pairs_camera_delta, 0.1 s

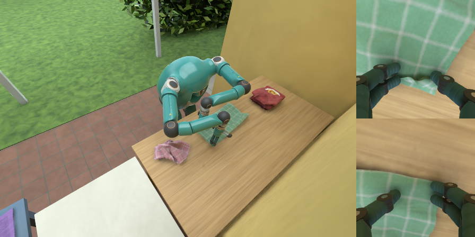R 253 144 1122, -2 64 76, -60 61 -52, 45, tips 0 -32 145, 12 31 147, -12 30 146. L 167 56 1194, -2 64 76, -59 61 -53, 45, tips 0 32 145, 12 -31 146, -12 -31 146. Base. Camera 1763, 2 -65 -76

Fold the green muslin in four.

R: position x=+0 y=+2 z=+2 grip=-1 thumb thumb_x=+0 thumb_y=+0 thumb_z=+0 index index_x=+0 index_y=+0 index_z=+0 middle middle_x=+0 middle_y=+0 middle_z=+0 | L: position x=+0 y=+2 z=+2 grip=-1 thumb thumb_x=+0 thumb_y=+0 thumb_z=+0 index index_x=+0 index_y=+0 index_z=+0 middle middle_x=+0 middle_y=+0 middle_z=+0
